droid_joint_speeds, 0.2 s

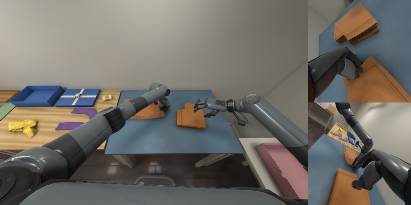R joints -3 65 -3 113 113 -56 -60, 483 -264 953, 14 34 -93, 36 86 37, 54, tips 16 12 123, 27 82 125, 6 82 124, -16 83 121. L joints 57 5 -54 45 65 -65 -46, 608 -42 799, -2 28 -96, -7 96 28, 0, tips 17 -47 120, 24 -57 125, 6 -56 124, -13 -53 121. Torso joints 710. Base. Head 2 50. Camera 127 2 1461, 64 2 -77, 3 -100 0

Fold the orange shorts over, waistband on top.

[0.00, 0.00, 0.00, 0.00, 0.00, 0.00, 0.00, 0.44, 0.000, 0.000, 0.000, 0.000, 0.000, 0.000, 0.000, 0.000, 0.000, 0.000, 0.000, 0.000, 0.00, 0.00, 0.00, 0.00, 0.00, 0.00, 0.00, 1.00, 0.000, -0.008, -0.003, 0.000, 0.000, 0.000, 0.000, 0.007, -0.003, 0.000, 0.007, 0.000, 0.000, 0.000, 0.000, 0.00, 0.00, 0.00]
